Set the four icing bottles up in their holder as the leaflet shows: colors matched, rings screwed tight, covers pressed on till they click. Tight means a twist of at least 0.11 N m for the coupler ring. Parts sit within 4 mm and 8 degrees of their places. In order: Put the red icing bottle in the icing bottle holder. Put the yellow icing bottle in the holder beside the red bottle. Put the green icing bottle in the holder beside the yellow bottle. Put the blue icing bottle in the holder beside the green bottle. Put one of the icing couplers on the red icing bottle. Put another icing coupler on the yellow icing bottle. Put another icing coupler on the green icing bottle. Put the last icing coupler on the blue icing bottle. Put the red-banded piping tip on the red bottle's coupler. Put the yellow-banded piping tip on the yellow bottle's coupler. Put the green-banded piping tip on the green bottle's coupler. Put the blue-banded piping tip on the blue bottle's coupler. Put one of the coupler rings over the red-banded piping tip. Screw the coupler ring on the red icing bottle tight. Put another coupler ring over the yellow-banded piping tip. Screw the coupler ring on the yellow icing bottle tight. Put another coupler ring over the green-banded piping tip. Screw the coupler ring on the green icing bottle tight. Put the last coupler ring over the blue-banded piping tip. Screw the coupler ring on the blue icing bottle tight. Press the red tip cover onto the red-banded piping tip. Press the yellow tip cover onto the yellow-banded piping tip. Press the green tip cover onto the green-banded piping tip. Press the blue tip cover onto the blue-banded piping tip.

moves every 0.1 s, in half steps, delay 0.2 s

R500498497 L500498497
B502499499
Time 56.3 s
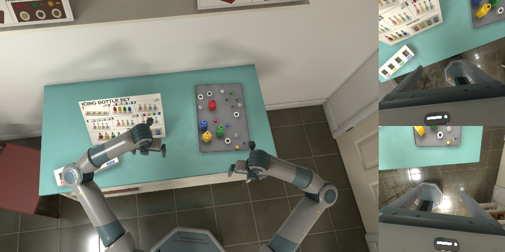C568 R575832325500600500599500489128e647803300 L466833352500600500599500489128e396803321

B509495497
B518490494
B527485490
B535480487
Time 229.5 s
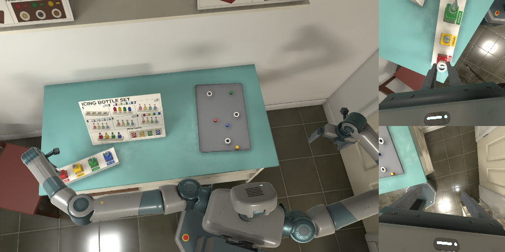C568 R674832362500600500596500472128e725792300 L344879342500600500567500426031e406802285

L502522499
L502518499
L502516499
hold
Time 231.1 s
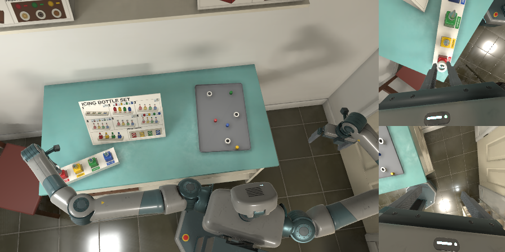C568 R674832362500600500596500472128e725792300 L346871344500600500567500426031e407798286

hold
hold
hold
L503498498
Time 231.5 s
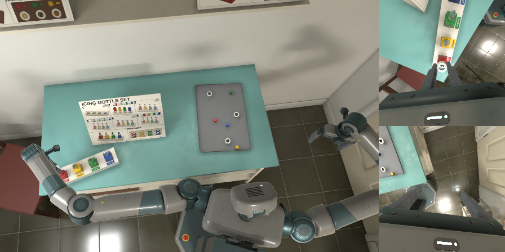C568 R674832362500600500596500472128e725792300 L346871344500600500567500426031e407798285

hold
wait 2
L495508494e497516500
L488518487e497520500
L486532485
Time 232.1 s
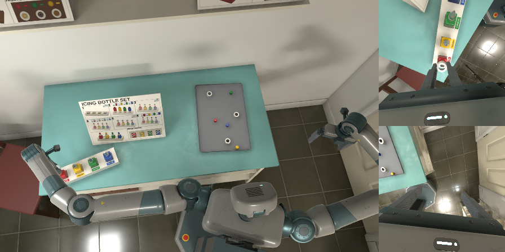C568 R674832362500600500596500472128e725792300 L346871344500600500567500426031e407798285

L488538487
L496540491
L498538494501502502500
L500532497501514502500
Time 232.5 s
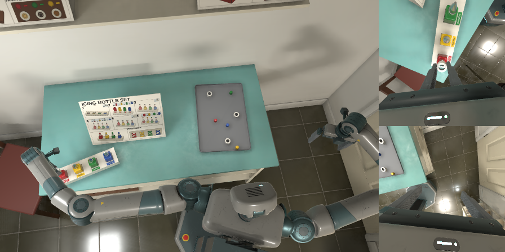C568 R673832362500600500596500472128e725792300 L344877342500600500567500426031e407801285

L500526497500528500500
L502522499500538500500
L502518499500538500500
L502512499500526500500
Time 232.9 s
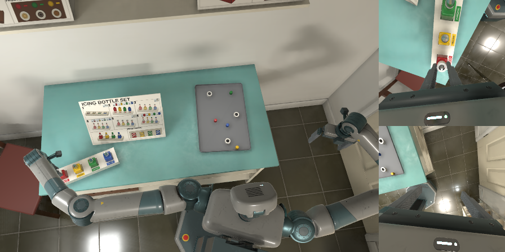C568 R674832362500600500596500472128e725792300 L344883342500600500559500419031e406803285

L500504497500514500500
hold
hold
hold
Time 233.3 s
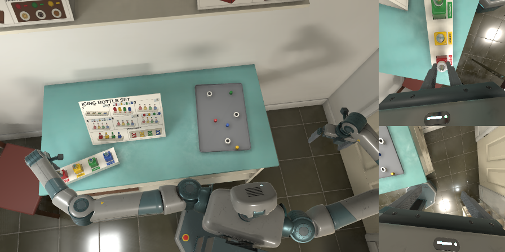C568 R674832362500600500596500472128e725792300 L344885342500600500547500412031e406805285

L502500496500544500500e497510500
L502500496500588500500
L502500496500620500500
L500500497500630500500e499514498
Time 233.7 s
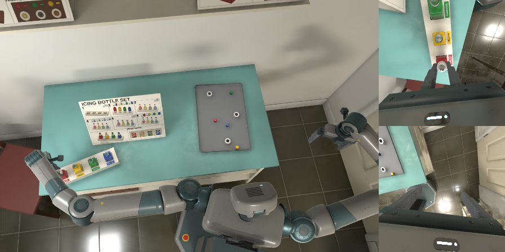C568 R674832362500600500596500472128e725792300 L344885342500600500536500407031e406805285

L500500497500634500500
L500500497498634501500e497518500
L500500497498634501500
L500500497498634501500
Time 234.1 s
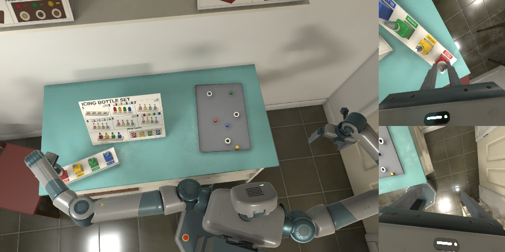C568 R674832362500600500596500472128e725792300 L344885342500600501462501408031e406807284

L500500497500634500500e498512501
L500500497500634500500
L500500497500634500500
L500500497498634501500e498512501
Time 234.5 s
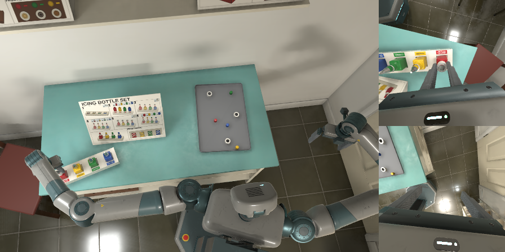C568 R674832362500600500596500472128e725792300 L344885342500600500408501462031e406809284

L500500497500634503500
L502500499501632502500
L500500497500632500500e498510501
L502500499500634500500
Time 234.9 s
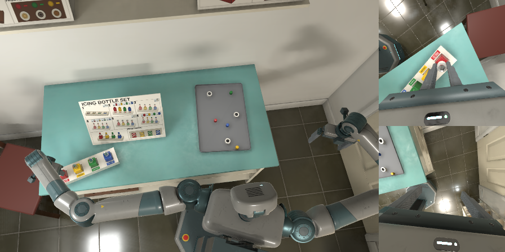C568 R674832362500600500596500472128e725792300 L344885342500600500408500539031e405811284

L502500499500634500500
L502500499500634500500e498508501
L502500499502634499500
L502500499502626499500
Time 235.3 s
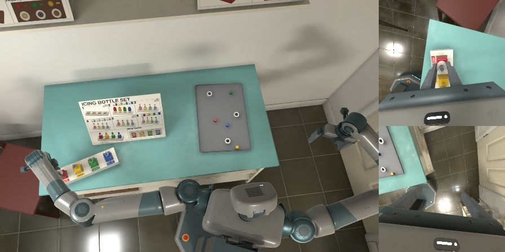C568 R674832362500600500596500472128e725792300 L344885342500600500471500596031e405812284

L502500499502590499500
hold
hold
L502500499500504500500
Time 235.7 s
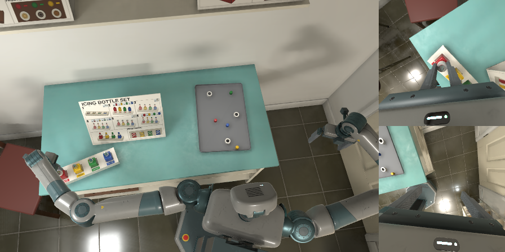C568 R674832362500600500596500472128e725792300 L344885342500600500526500596031e405813284

hold
hold
L502500499502500499510
hold
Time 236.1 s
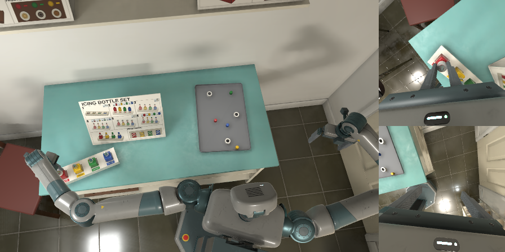C568 R674832362500600500596500472128e725792300 L344885342500600499530501595031e405813284

L502498499
hold
L503496498501474502500e499508496
L502496496501430502500
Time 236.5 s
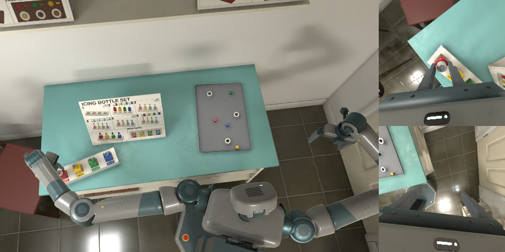C568 R673832362500600500596500472128e725792300 L344886342500600500530500595041e405813284

L500498497500390500500
L500498497500368500500e500496503
L502498499500360500500
L502496499500358500500
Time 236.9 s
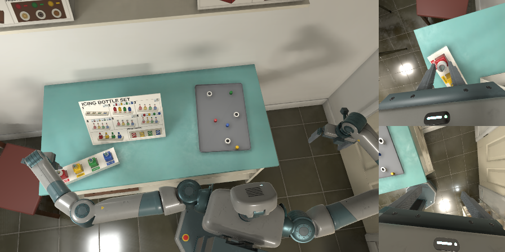C568 R674832362500600500596500472128e725792300 L344886342500600500489500599041e405813283

L502496499500358500500e501494502
L502496499500358500500
L502498499501358502500
L500498497501358502500e498492501
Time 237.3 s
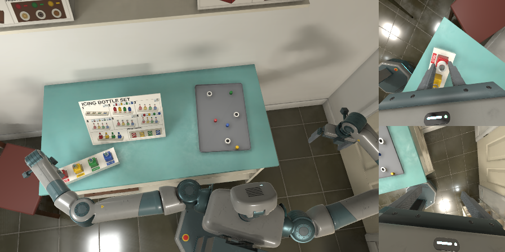C568 R674832362500600500596500472128e725792300 L344885342500600500419500559041e405812284

L502498496501358502500
L502496496500358500500
L500496497500360500500e499492506
L502496499500360500500
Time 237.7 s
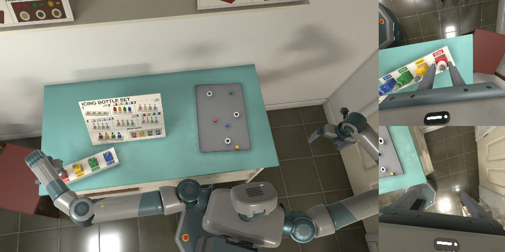C568 R674832362500600500596500472128e725791300 L344886342500600500402500479041e406810284

L502498499501358502500
L500498497501358502500e500492500
L500498497500358500500
L502496499500358500500
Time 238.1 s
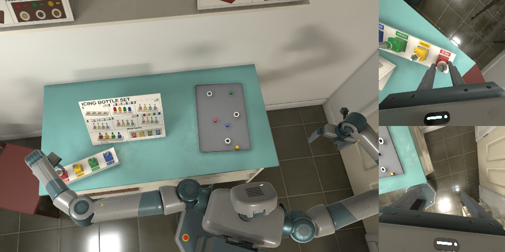C568 R674832362500600500596500472128e725792300 L344886342500600500459500409041e406808284

L502496499500358500500e502486503
L502496499500358500500
L500496497500360500500
L500498497500360500500e502484506
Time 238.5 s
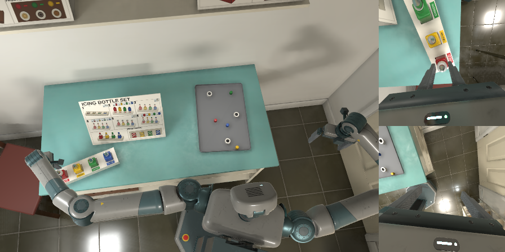C568 R674832362500600500596500472128e725792300 L344885342500600500530500405041e406806285

L502498499500384500500
L502498499500428500500
L502496496500468500500
hold
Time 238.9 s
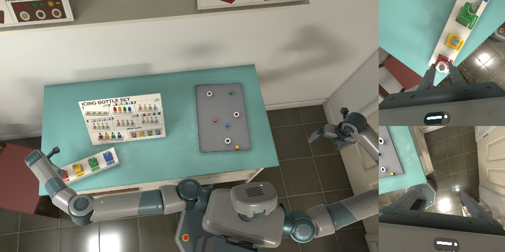C568 R674832362500600500596500472128e725792300 L344885342500600500587500451041e406804286

L500498497500498500485
L502498499
hold
hold
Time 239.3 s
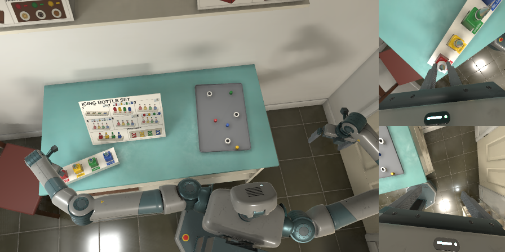C568 R674832362500600500596500472128e725792300 L344885342500600500591500459031e406803286

L502498499501526502493
L502498499501570502504e498512494
L502500499500610500500
L502500499502632499500
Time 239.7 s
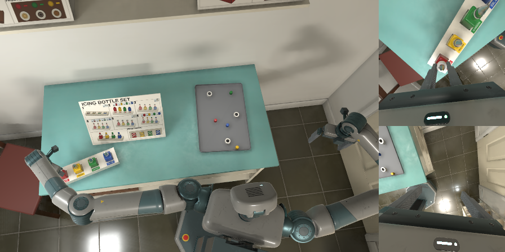C568 R674832362500600500596500472128e725792300 L344885342500600500588500452031e406803286

L502500499502640499500e500522493
L502500499502642499500
L502500499502642499500
L502500499502642499500e499518496
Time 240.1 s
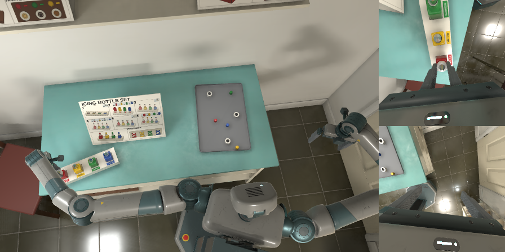C568 R674832362500600500596500472128e725791300 L344885342500600500531500405031e406805286

L502500499502642499500
L502500499502642499500
L503500498502640499500e499514496
L503500498502640499500
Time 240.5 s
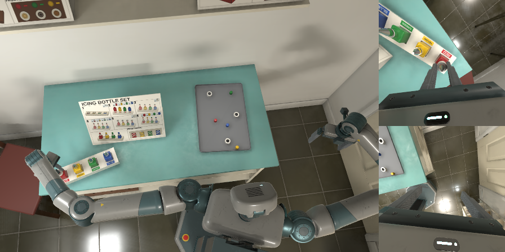C568 R674832362500600500596500472128e725791300 L344885342500600500450500413031e406808285

L503500498502642499500
L503500498502642499500e497512500
L503500498500642497500
L503500498499642498500e498518501
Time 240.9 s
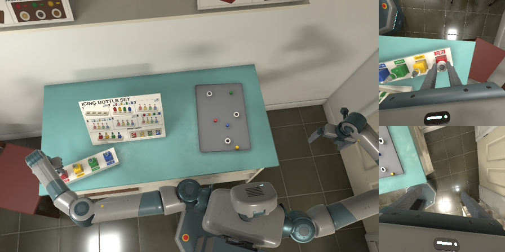C568 R674832362500600500596500472128e725791300 L344886342499600500402499478031e406810284

L503500498499642498500
L503500498499642498500
L503500498499642498500
L502500496499642498500e498510504
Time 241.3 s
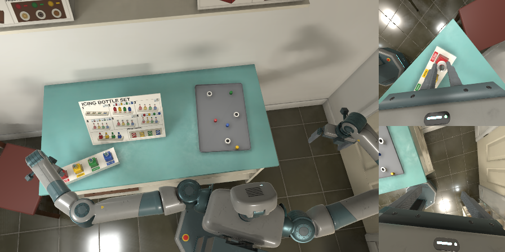C568 R674832362500600500596500472128e725792300 L344886342499600500419499558031e406812283

L502500496499642498500
L500500497499642498500
L500500497499616498500e499508506
L502500499500572500500
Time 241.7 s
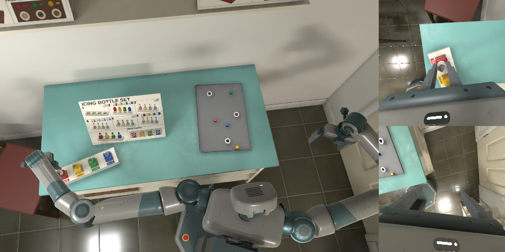C568 R674832362500600500596500472128e725792300 L344886342500600501488499599031e406813283

hold
hold
hold
hold
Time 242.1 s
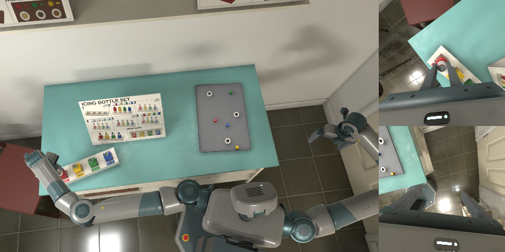C568 R674832362500600500596500472128e725791300 L344886342500600500530500595031e405814283

L502498496500500500510
hold
hold
L502498499
L502498499500474500500
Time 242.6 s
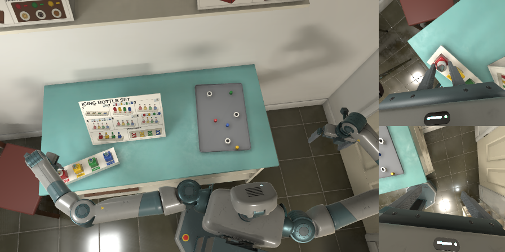C568 R674832362500600500596500472128e725791300 L344886342500600500530500595041e405814283

L502498499500430500500
L500498497500390500500e500494503
L500498497500368500500
L500496497500360500500e500498503
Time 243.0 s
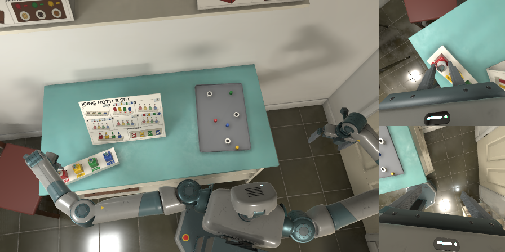C568 R674832362500600500596500472128e725791300 L344886342500600500517500599041e405813283

L500496497500358500500
L502496499500358500500
L502498499500358500500e501492502
L502498499500358500500
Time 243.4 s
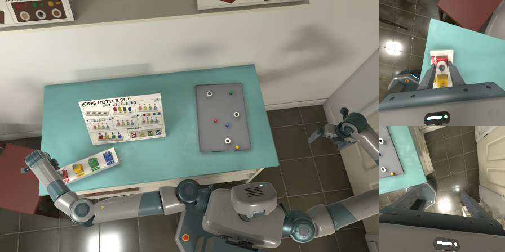C568 R674832362500600500596500472128e725792300 L344886342500600500441500581041e405812284

L500498497501358502500e500498497
L500498497501358502500
L500498497500358500500
L502496499500360500500e501494502
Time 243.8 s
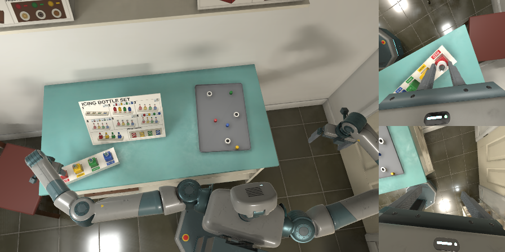C568 R674832362500600500596500472128e725792300 L344886342500600500401500511041e405811284

L502496499500360500500
L502498499500358500500
L502498496500358500500
L500498497500358500500e501488504
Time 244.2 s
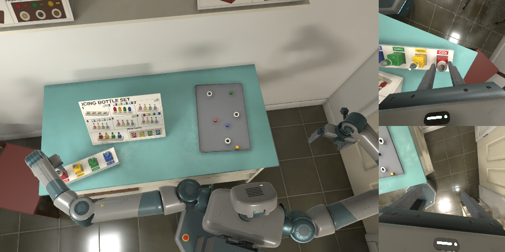C568 R674832362500600500596500472128e725791300 L344886342500600500425500434041e406810284

L500496497500358500500
L500496497500358500500e501492502
L502496499498358501500
L502498499498360501500
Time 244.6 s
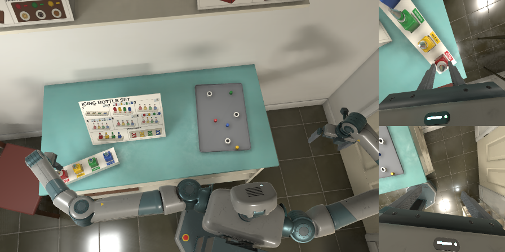C568 R674832362500600500596500472128e725792300 L344886342501600500510500400041e406807285

L502498499498360501500e502486506
L502498499501384502500
L502498496500428500500
L502498496500468500500
